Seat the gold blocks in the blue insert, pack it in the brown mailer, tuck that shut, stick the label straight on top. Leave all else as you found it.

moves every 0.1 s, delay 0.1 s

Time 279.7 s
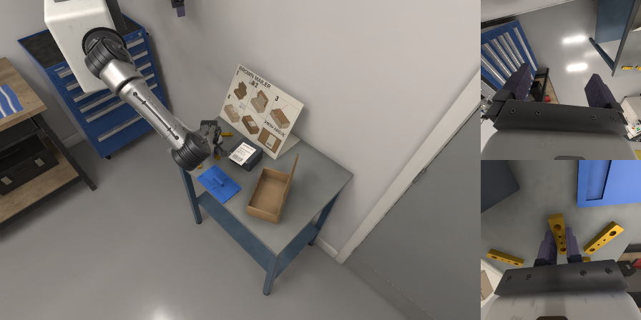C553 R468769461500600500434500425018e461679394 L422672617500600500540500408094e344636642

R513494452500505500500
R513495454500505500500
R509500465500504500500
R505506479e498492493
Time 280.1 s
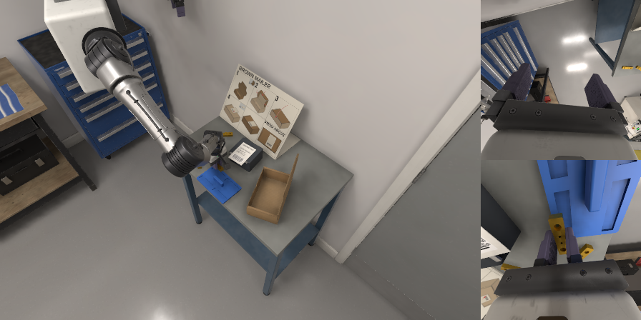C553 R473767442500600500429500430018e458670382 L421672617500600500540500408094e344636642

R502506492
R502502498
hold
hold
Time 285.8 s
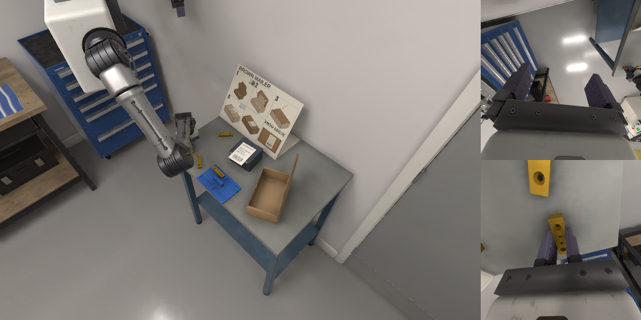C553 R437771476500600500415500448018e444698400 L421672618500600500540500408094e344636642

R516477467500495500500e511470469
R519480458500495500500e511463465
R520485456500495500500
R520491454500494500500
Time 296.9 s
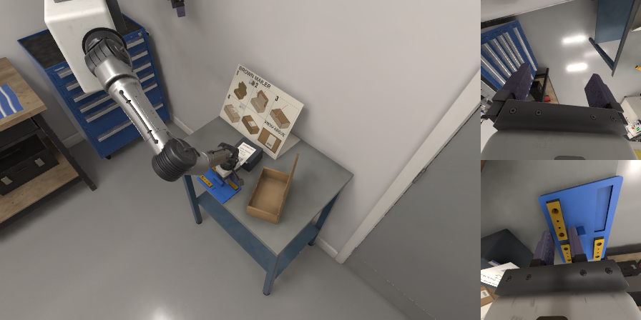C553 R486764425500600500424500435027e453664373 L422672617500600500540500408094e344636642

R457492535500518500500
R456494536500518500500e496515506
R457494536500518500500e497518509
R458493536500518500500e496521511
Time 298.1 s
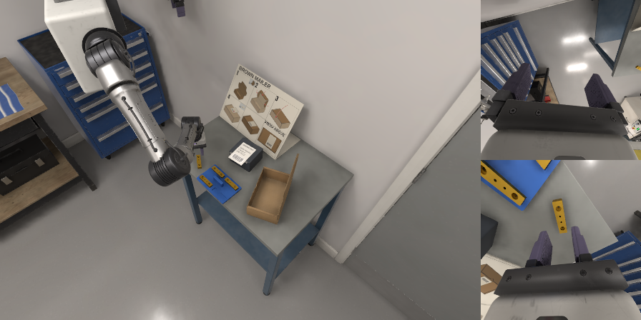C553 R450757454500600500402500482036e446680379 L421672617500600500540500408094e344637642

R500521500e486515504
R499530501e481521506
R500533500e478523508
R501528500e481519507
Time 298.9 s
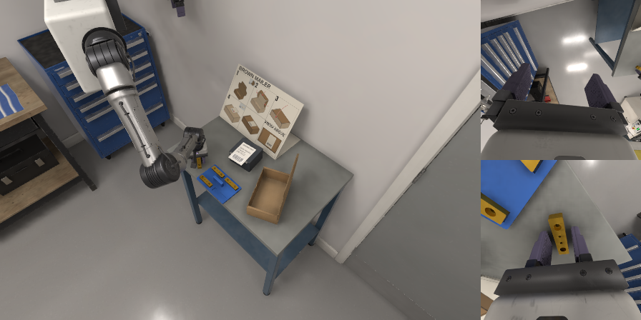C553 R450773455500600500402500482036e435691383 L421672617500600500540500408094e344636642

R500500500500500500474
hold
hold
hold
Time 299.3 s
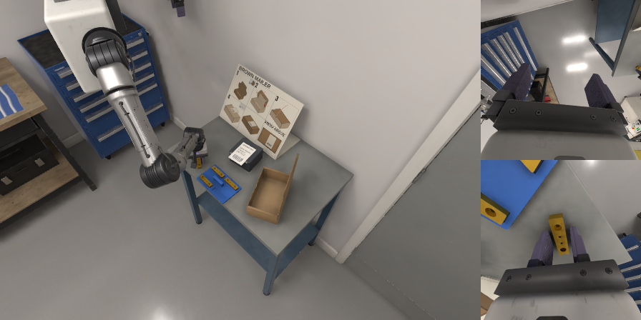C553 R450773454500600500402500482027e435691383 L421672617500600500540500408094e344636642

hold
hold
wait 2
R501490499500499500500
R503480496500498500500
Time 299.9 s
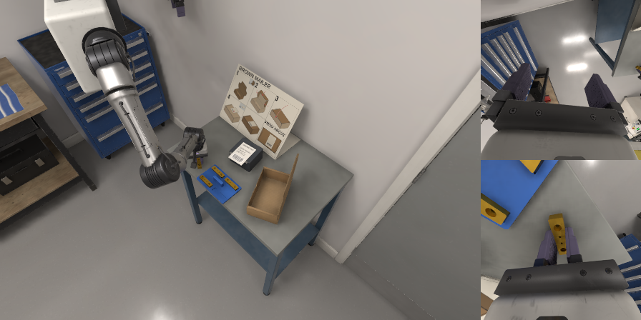C553 R450773454500600500402500482018e435691383 L421672617500600500540500408094e344636642

R510473485500493500500
R515472473500488500500
R521478463500485500500
R524488458500485500500
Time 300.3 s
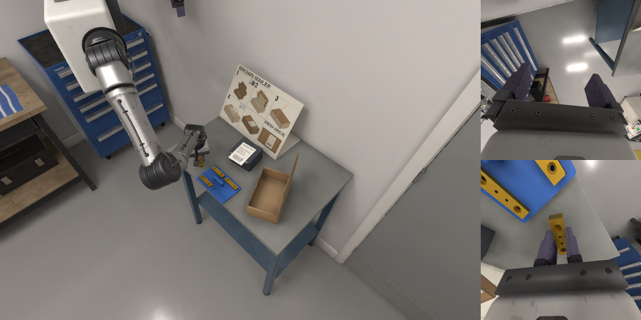C553 R454763449500600500404500472018e438682376 L421672617500600500540500408094e344636642

R525495456500486500500
R525499456500486500500
R526501455500486500500
R526503455500486500500
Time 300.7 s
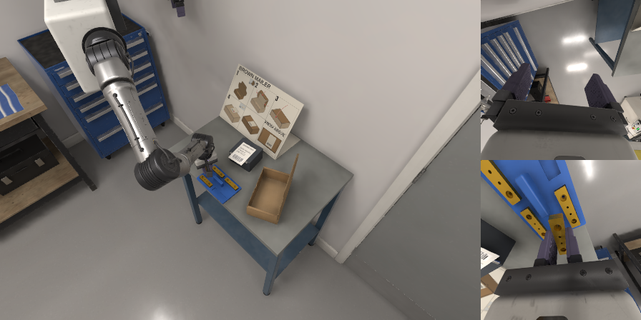C553 R464760431500600500412500452018e441667367 L421672617500600500540500408094e344636642

R524508457499486500500
R521514462499486500500
R515519474500489500500
R508519486500494500500e504506505
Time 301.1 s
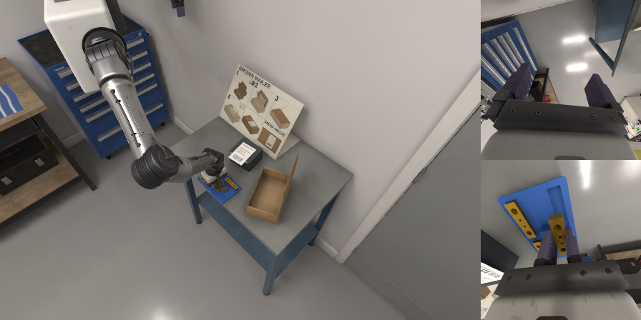C553 R474763413500600500424500435018e442660364 L421672617500600500540500408094e344636642

R502512496e503505504
hold
hold
hold
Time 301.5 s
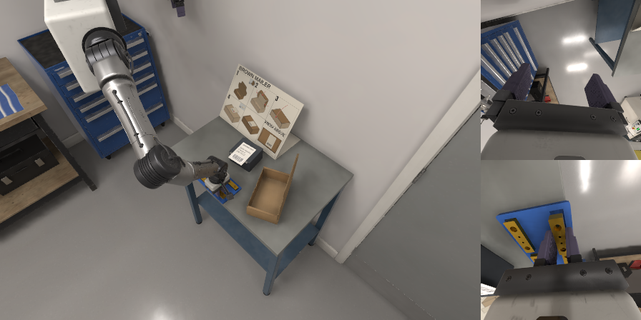C553 R477769409500600500428500431018e443662366 L421672617500600500540500408094e344636642

R500504500
R500508500
R500509500
R500508500
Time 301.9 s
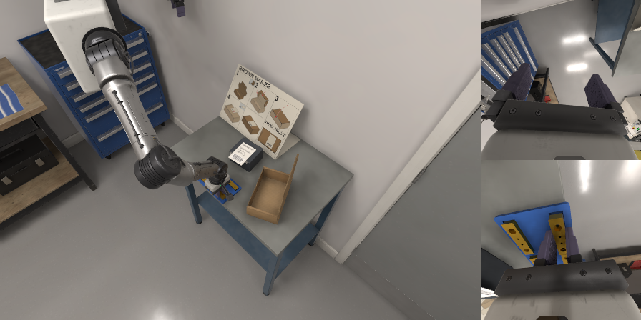C553 R476770409500600500428499431018e443663366 L421672617500600500540500408094e344636642

hold
hold
hold
R500500500500500500510
R500500500500500500509
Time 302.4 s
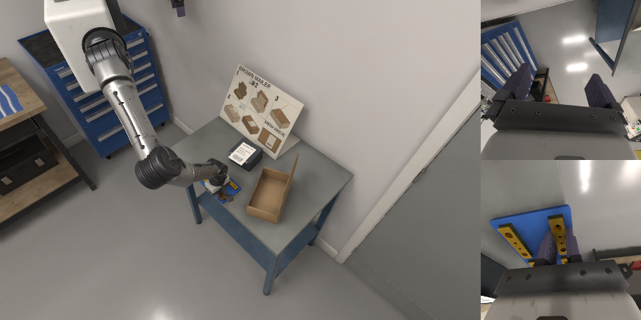C553 R476772409500600500428500431018e443665367 L421672617500600500540500408094e344636642

hold
hold
hold
hold
R500499500
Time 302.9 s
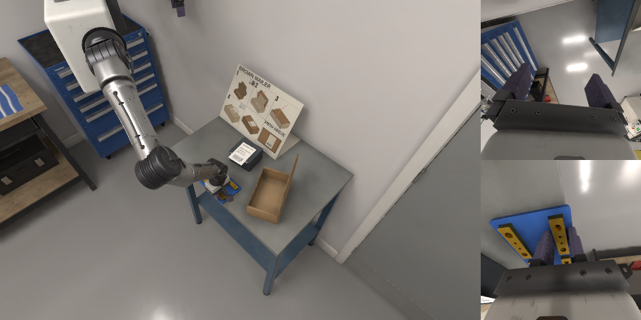C553 R476772409500600500428500431027e443665367 L421672617500600500540500408094e344636642

R500492500
R500484501500500500503
R500475507
R499470515
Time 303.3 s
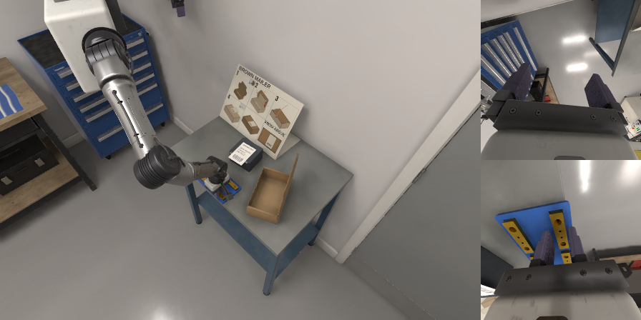C553 R476768409500600500428500431027e443662366 L421672617500600500540500408094e344636642

R498472525
R498477531
R497484528
R498489520
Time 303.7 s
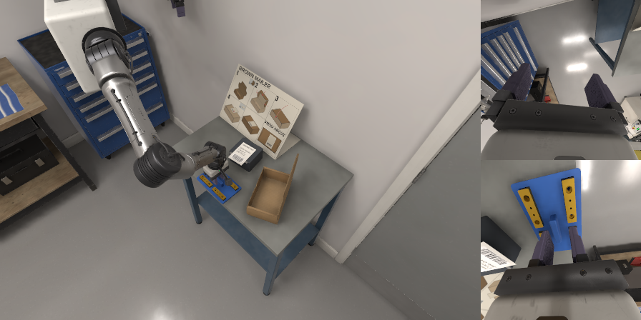C553 R475756420500600500428500431030e444658365 L421672617500600500540500408094e344636642

R500494509
R500498503
hold
hold
R500510500
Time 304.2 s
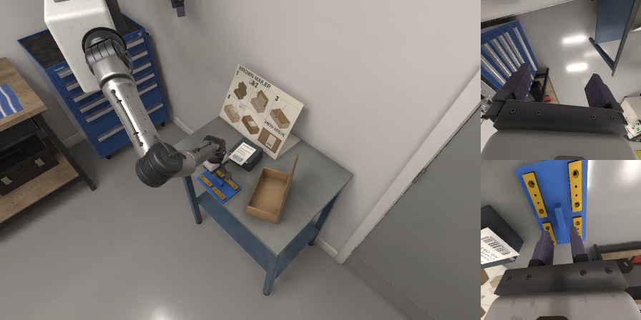C553 R475754424500600500428500431030e445659366 L421672617500600500540500408094e344636642

R500521500
R499530501
R500533500
R500528500
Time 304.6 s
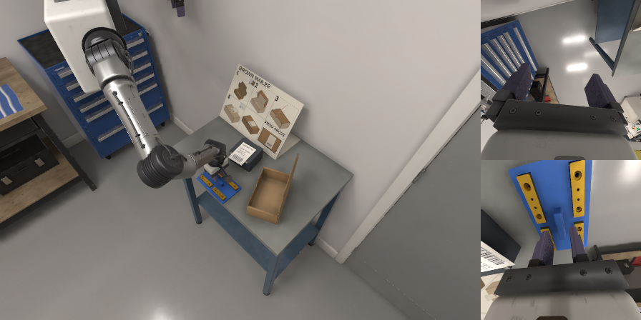C553 R475762424500600500428499431030e444665368 L421672617500600500540500408094e344636642

R500518500
R500508500
hold
hold
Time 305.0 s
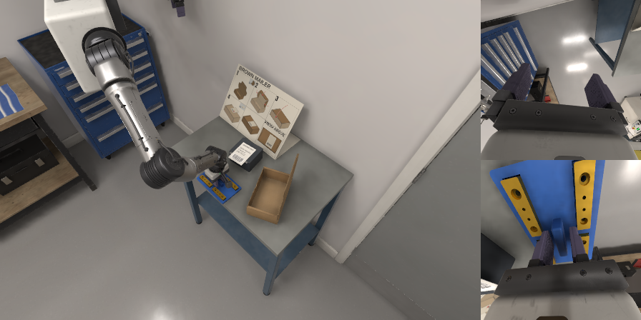C553 R475770424500600500428499431030e444671371 L421672617500600500540500408094e344636642

R500500500500500500477
hold
hold
hold
hold
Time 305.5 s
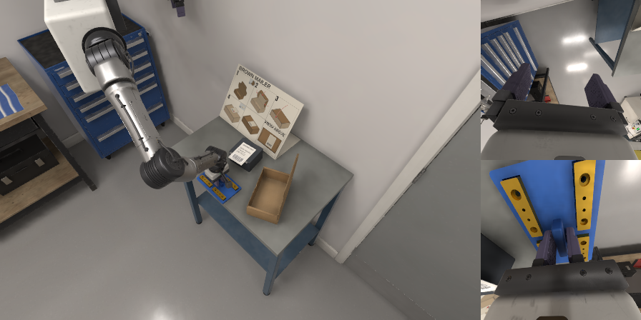C553 R475770424500600500428499431016e444671371 L421672617500600500540500408094e344636642

hold
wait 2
R501490500500498500500
R503480499500495500500
R508475497500489500500
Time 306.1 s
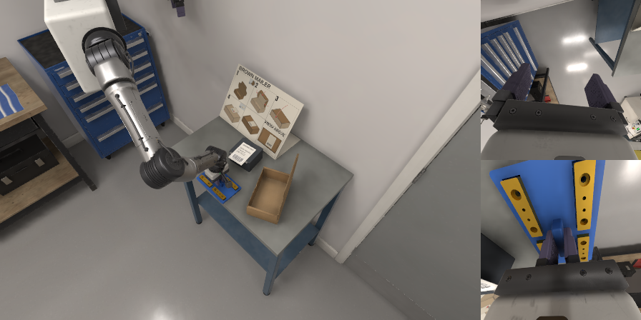C553 R475769424500600500429499430013e444670370 L421672617500600500540500408094e344636642

R512477496500485500500
R513479496500482500500
R513481496500481500500
R513481495500482500500
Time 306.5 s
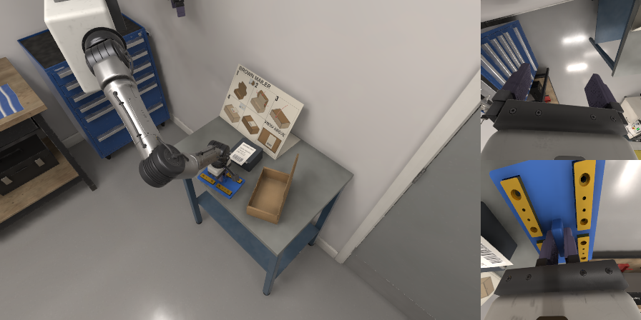C553 R479760423500600500444500417013e446663368 L421672617500600500540500408094e344636642

R513481495500482500500
R514483495500482500500
R514484495500481500500
R515486495500481500500
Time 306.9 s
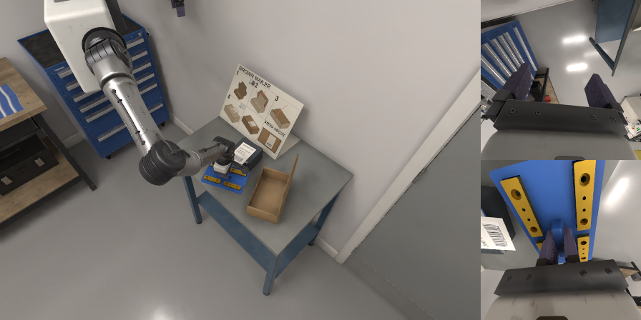C553 R485752421500600500469500405013e447658367 L421672617500600500540500408094e344636642

R516487495500482500500
R516488495500482500500
R517489494500482499500
R518492493500481499500
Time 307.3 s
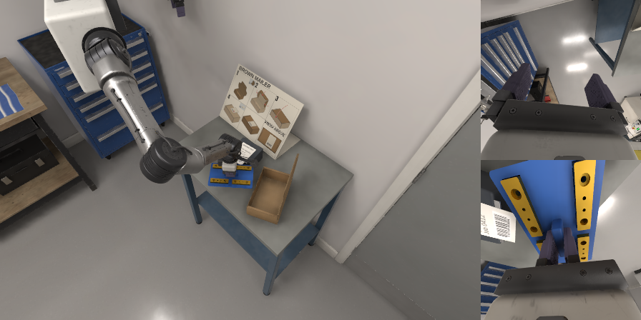C553 R491747419500600500496500400013e449655366 L421672617500600500540500408094e344636642

R519493493500481500500
R519495494500482500500
R520497494500482500500e508499505
R521499493500482500500
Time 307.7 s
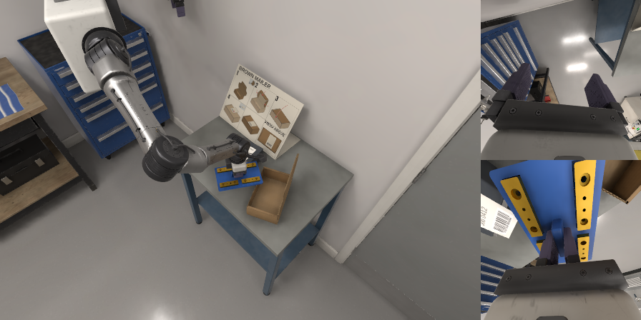C553 R499744416500600500524500403013e450654367 L421672617500600500540500408094e344636642

R522499493500481500500
R521500493500481500500
R521501493500482499500
R521502493500482499500
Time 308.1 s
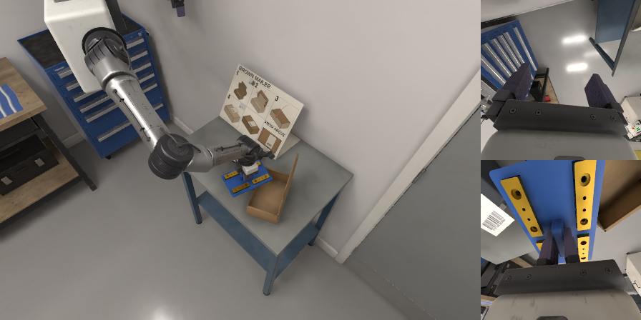C553 R508744413499600500550500413013e454655370 L421672617500600500540500408094e344636642

R521502493500481500500
R521503493500481500500
R520504493500482500500
R520505493500482499500
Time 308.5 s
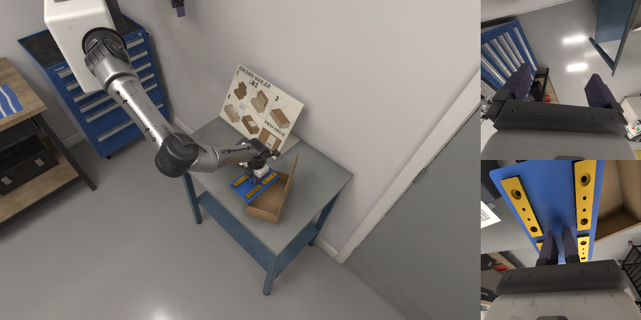C553 R517746410500600500571500430013e456658374 L421672617500600500540500408094e344636642

R520506493499482499500
R520506493499482500500
R520506493500482500500
R521504493500487500500
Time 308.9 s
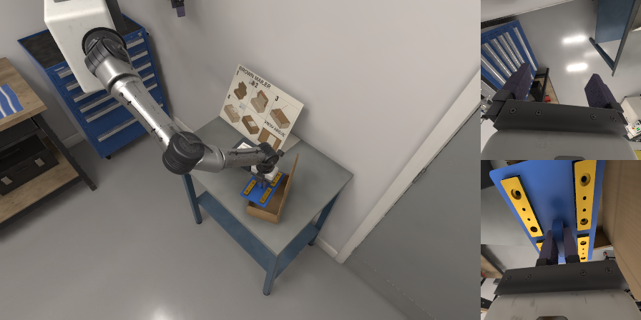C553 R525749407500600500588500452013e460662379 L421672617500600500540500408094e344636642

R520502493500493499500
R512500495
R504499498500499500500
hold
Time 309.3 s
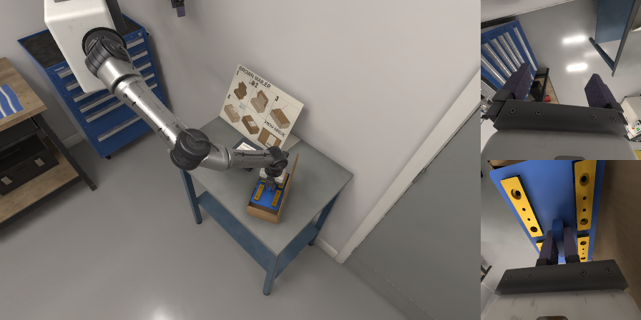C553 R533750405500600500593500463013e463665384 L422672617500600500540500408094e344636642

hold
R501509500
R501520500
R500528501
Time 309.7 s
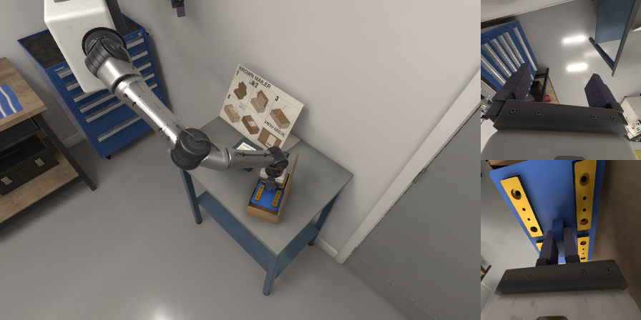C553 R533751405500600500593500464013e464666385 L421672617500600500540500408094e344636642

R501529500
R501528499
R502525499
R503518499
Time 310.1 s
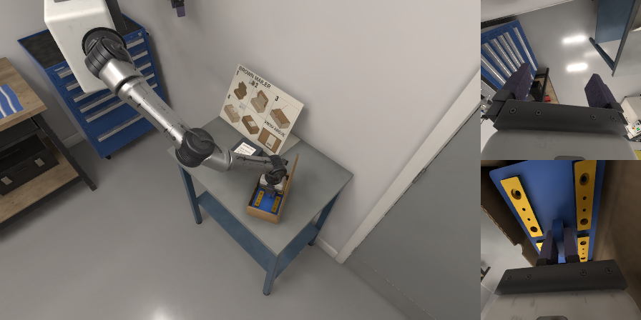C553 R533764405500600500593501464013e465674393 L421672617500600500540500408094e344636642

R504511499
R503504498
R501501499
hold
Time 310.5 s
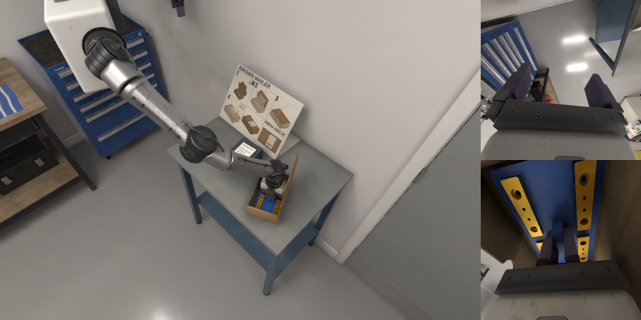C553 R534770404500600500593500464013e467678400 L421672617500600500540500408094e344636642

hold
R499501500500499500517
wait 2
R500501500500500500500
hold
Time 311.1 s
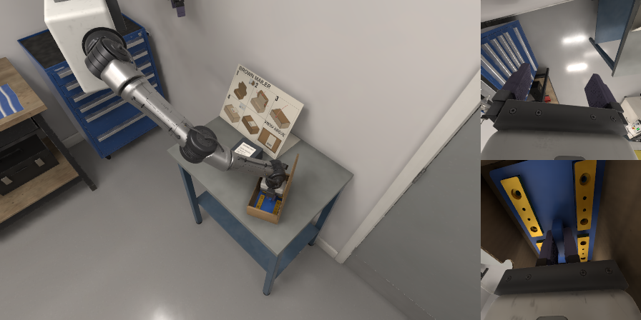C553 R534770404500600500593500464018e467678400 L422672617500600500540500408094e344636642

hold
R500494500
R499485500
R494475501
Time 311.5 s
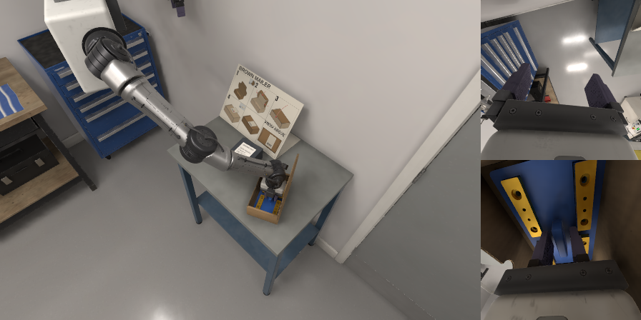C553 R534769405500600500593500464030e466677399 L421672617500600500540500408094e344636642

R485467506e489473461
R472470511
R461483515
R462501515
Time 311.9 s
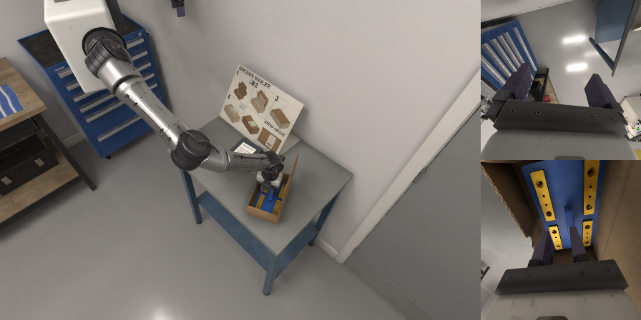C553 R528757407501600499593499464030e462668384 L422672617500600500540500408094e344636642

R475516511
R489522505
R497522502
R499517500
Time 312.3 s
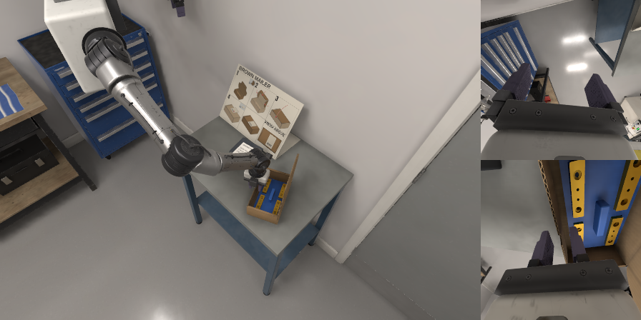C553 R517761411500600500593500464030e458667380 L421672617500600500540500408094e344636642

hold
R500501500
hold
R500500500500500500470
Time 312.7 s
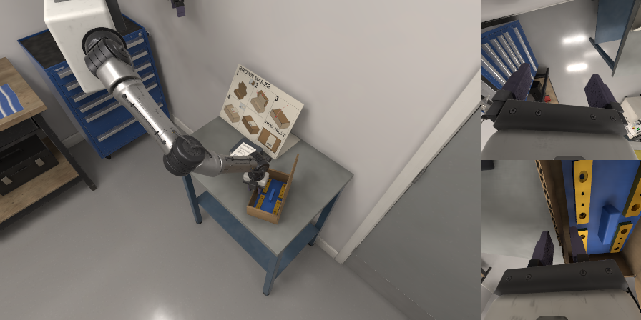C553 R517766411500600500593500464030e458670382 L421672617500600500540500408094e344636642

hold
hold
hold
hold
hold
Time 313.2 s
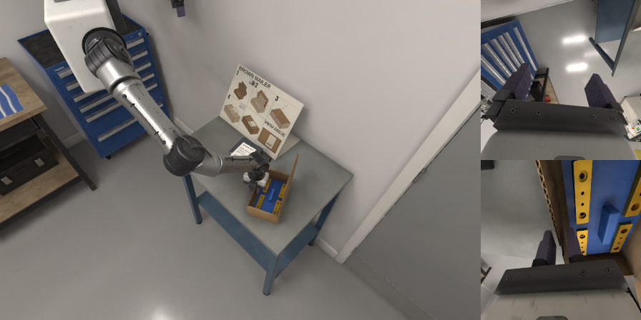C553 R517766411500600500593500464017e458670382 L421672617500600500540500408094e344636642

hold
hold
hold
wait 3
R498500495500496500500
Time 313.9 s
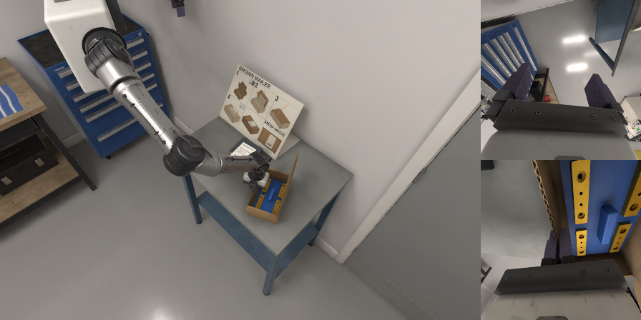C553 R517766411500600500593500464002e458670382 L421672617500600500540500408094e344636642

R495499488500491500500
R492499479500486500500
R490499475500483500500
R491499475500482500500
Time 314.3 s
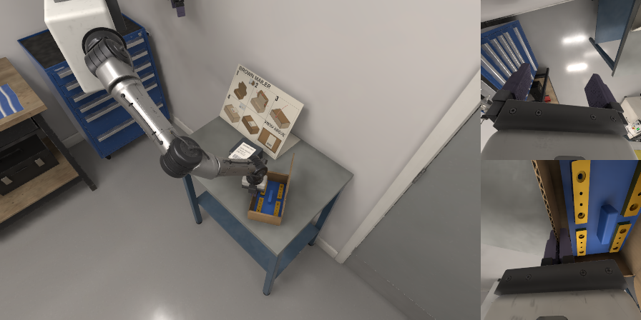C553 R514765405500600500598500479002e457668379 L421672617500600500540500408094e344636642

R493499476500481500500
R494499476500481500500
R494499477500481500500
R495499478500481500500
